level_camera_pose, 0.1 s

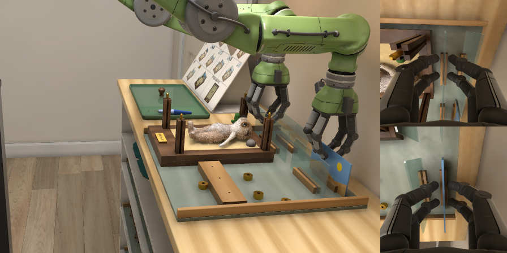R 331 375 937, 0 100 1, 97 -1 23, 15, tips 18 -15 147, 18 15 147, -18 16 147, -18 -16 146. L 226 376 1153, 0 100 0, 97 0 24, 15, tips 19 15 147, 18 -15 147, -18 -15 147, -18 15 146. Base. Camera 455, 2 34 94, 100 -7 0
R583594484500600501597499523015t500500500i500500500m500500500r500500500 L557594538500600500597500524015t500500500i500500500m500500500r500500500 B500500500

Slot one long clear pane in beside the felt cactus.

R583594484500600501597499523012t500503500i500498500m500497500r500502500 L557594538500600500597500524013t500498500i500502500m500502500r500498500
